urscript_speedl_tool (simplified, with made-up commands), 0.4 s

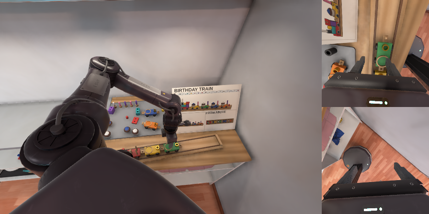R 408 449 -167, 0 100 0, 74 0 -67, 110. L 47 655 330, 0 100 0, 15 0 -99, 61. Base. Head 42 48. Camera 721, 0 74 67, 100 0 0

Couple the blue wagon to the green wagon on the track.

right: speedl(in_tool([0.000, -0.002, -0.001, 0.00, 0.00, 0.00]), a=5)
right: rq_move(0)
left: speedl(in_tool([-0.083, -0.259, 0.002, 0.00, 0.00, 0.05]), a=5)
left: rq_move(113)
set_base([0.000, 0.000, 0.000])
set_head([0.00, 0.00])
